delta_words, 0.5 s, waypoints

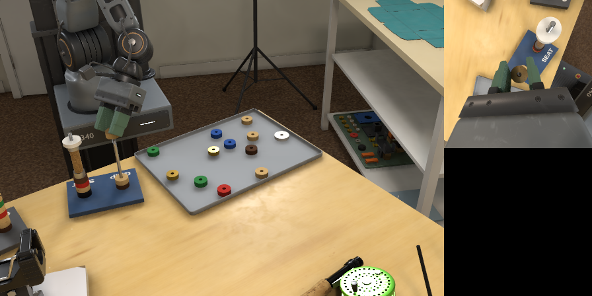R -272 549 939, -34 76 -55, -85 0 53, 31. Base. Camera 729, -2 55 84, 100 4 0

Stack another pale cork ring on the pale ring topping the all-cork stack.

R down 60 tipaway 0 close 5 B500500500
